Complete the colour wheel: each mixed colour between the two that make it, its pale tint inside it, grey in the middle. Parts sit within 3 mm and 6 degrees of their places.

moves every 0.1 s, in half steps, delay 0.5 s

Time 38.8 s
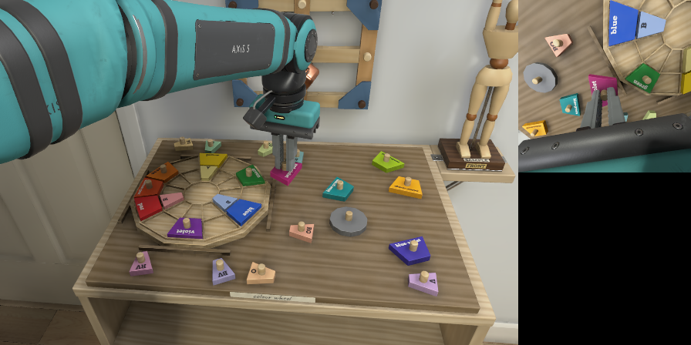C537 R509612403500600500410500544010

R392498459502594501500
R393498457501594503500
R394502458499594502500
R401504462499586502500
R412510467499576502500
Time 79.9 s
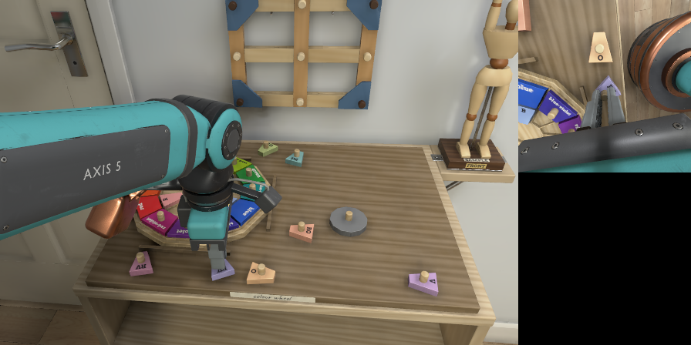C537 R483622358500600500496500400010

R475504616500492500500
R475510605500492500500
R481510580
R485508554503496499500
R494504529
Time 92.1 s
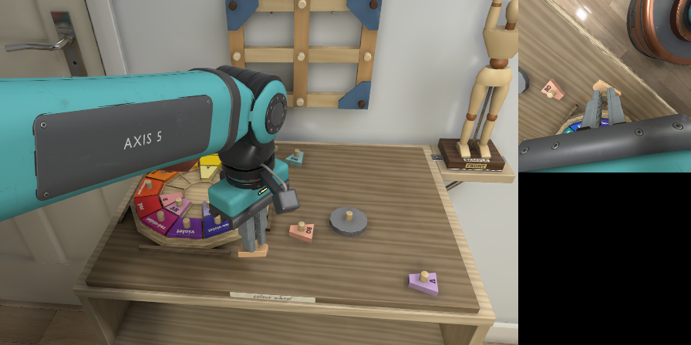C537 R496614360501600500430500429010

R402502635502528501500
R410506623502526501500
R421510609502522501500
R439512582502516501500
R457510558502512501500
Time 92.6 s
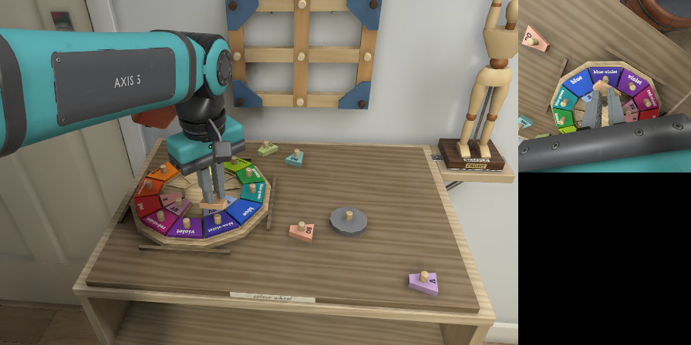C537 R478612385501600499418500442010

R477506530
R490500513
hold
hold
hold
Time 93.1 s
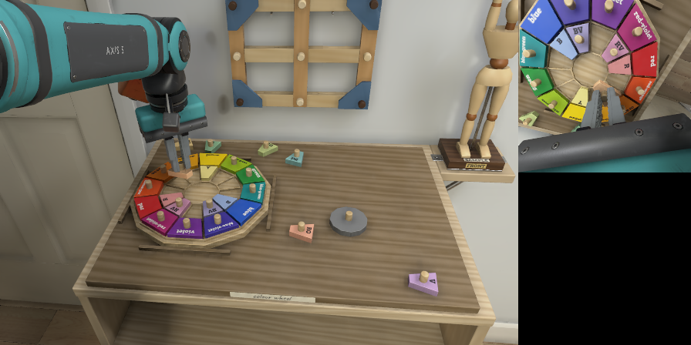C537 R461614409501600499410500457010

hold
R499512497
R499526497
R499536497
R501536498
R501526498
R501520498
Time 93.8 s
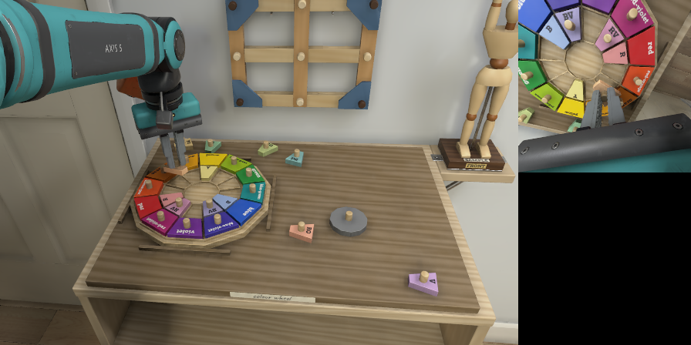C537 R459615412500600500409500458010

R499510497
R499506497500500500511
hold
hold
hold
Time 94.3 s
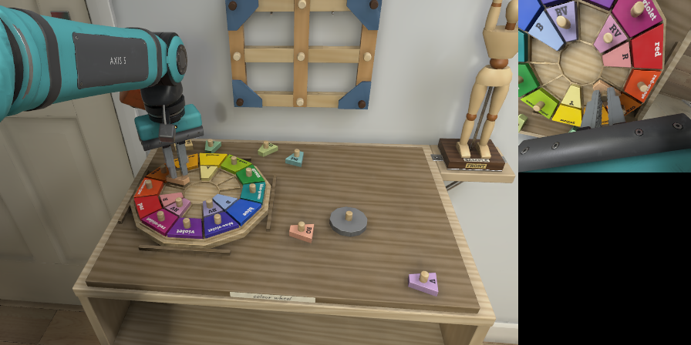C537 R459621412500600500409500458010

R499496497
R499484497
R500470500500498500508
R504460512500490500500
R509458524500480500500
R518464551500462500500
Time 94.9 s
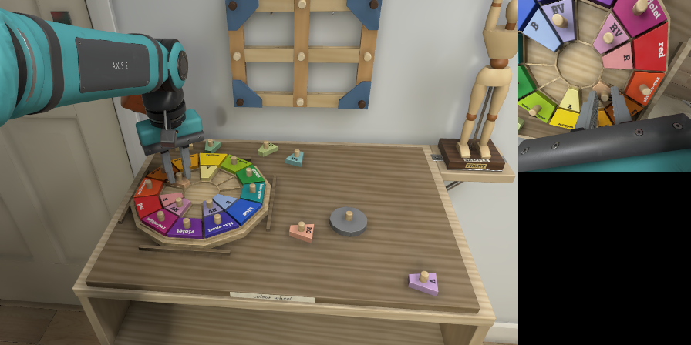C537 R459623412500600500409500458021

R525472574500446500500
R534486604500424500500
R542498622500410500500
R542510625500408500500
R538518613500416500500
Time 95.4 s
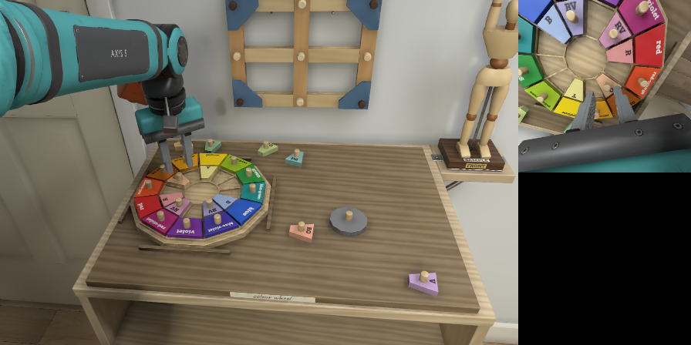C537 R460617414500600500412500452029

R529520586500434500500
R520518559500454500500
R512510531502474501500
R504504512
hold
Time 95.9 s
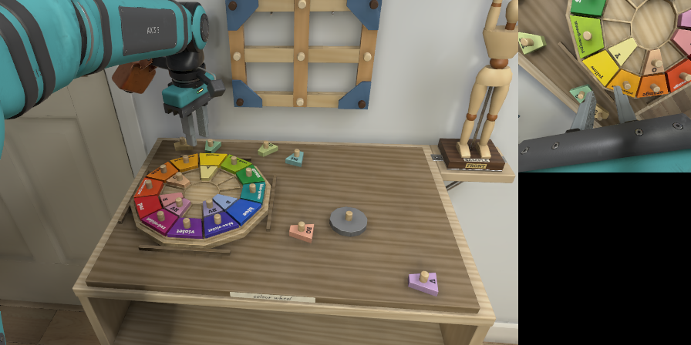C537 R467616437500600500452500412029

hold
hold
R498510499
R498522499
R498532499
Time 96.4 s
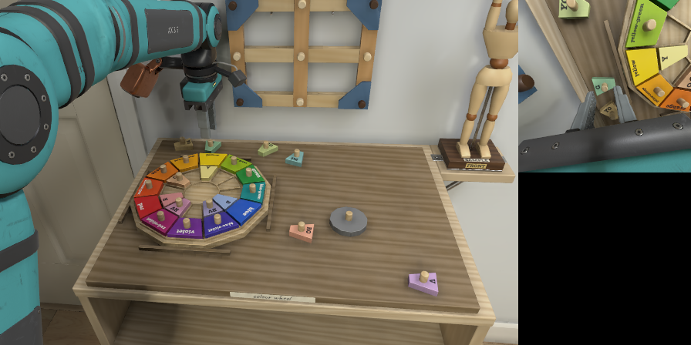C537 R471619447500600500477500403029

R501532498
R501526498
R499518497
R499510497
R499504497500500500470
hold
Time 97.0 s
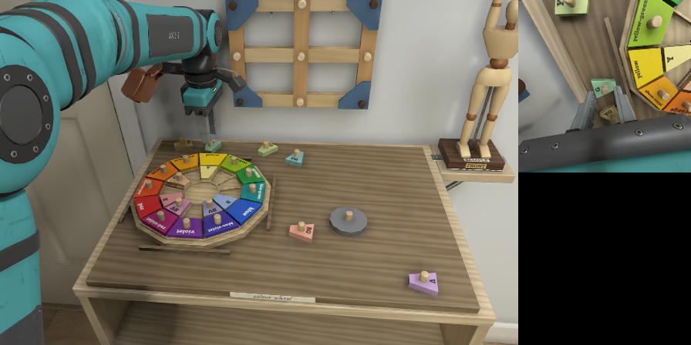C537 R471623447500600500477500403029

hold
R500498500
R500494500
R500476500
R500452496
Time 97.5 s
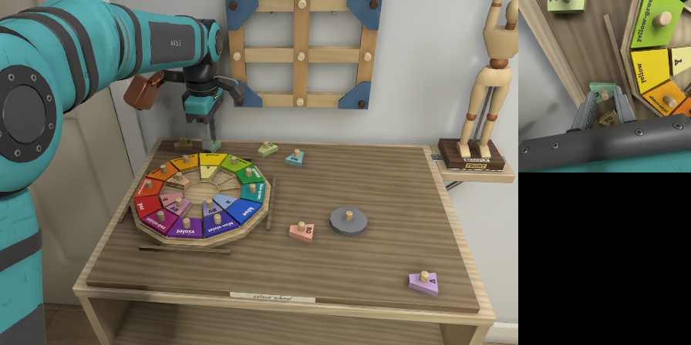C537 R471626447500600500477500403017

R503434488501506498500
R506430475501516498500
R512440458500530500500
R519454439500542500500
R527472415500558500500
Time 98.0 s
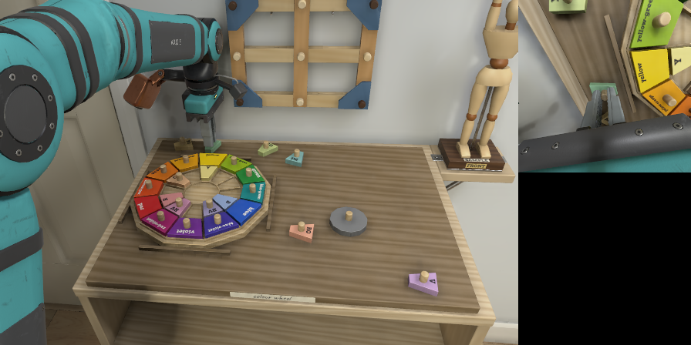C537 R471625447500600500477500403010

R533486398500570500500
R536496386500578500500
R539500385500580500500
R533506393500574500500
R530508406500564500500
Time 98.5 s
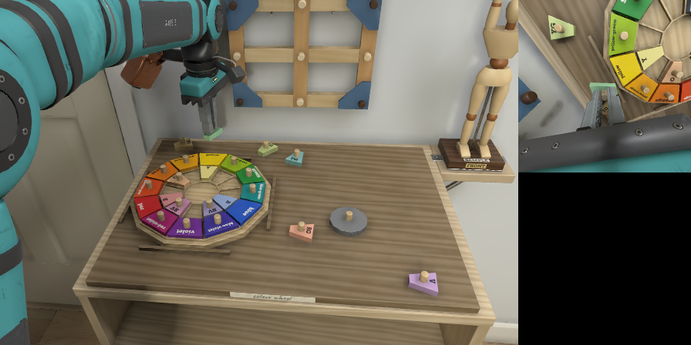C537 R473613440500600500460500408010

R521510428500548500500
R516508448498534499500
R506506471498520499500
R503502488
hold
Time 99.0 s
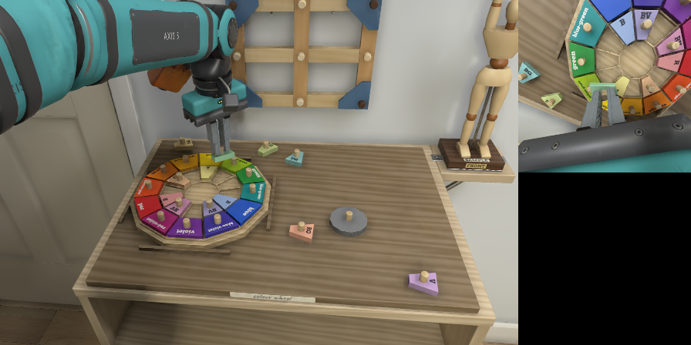C537 R480613417500600500418500443010

hold
hold
R499512497
R499524497
R498536499
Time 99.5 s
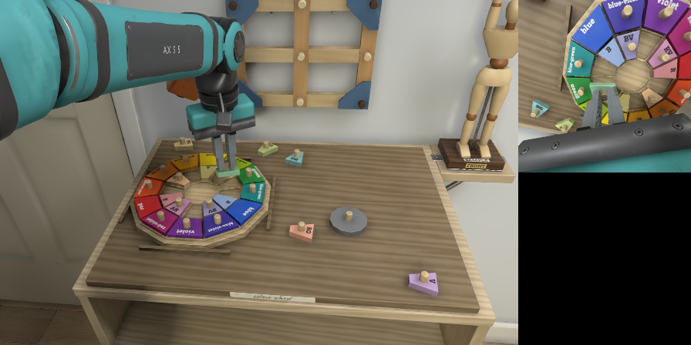C537 R483615409500600500408500461010

R500534500
R498528499
R499520497
R498512499
R500506500500500500511
hold
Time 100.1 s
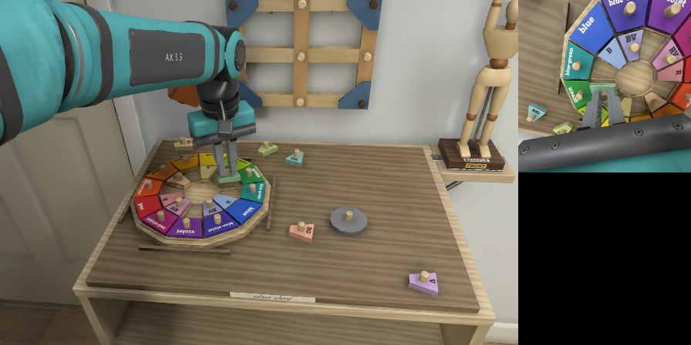C537 R483619409500600500408500461010

hold
hold
R499494497
R499482497
R500470500503498499509
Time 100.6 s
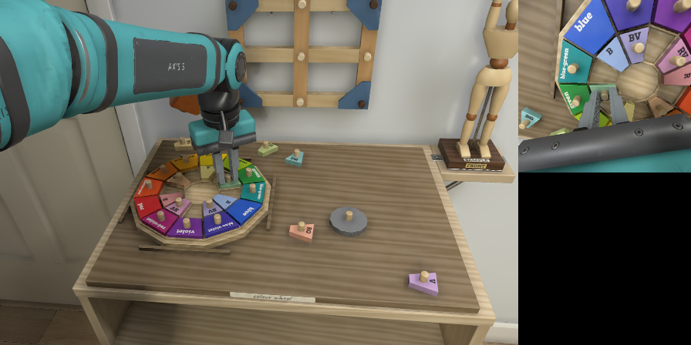C537 R483623409500600500408500461021

R505460510503492499500
R513458525500482500500
R527466547500464500500
R540474572500444500500
R556486599500422500500
R565496618500408500500
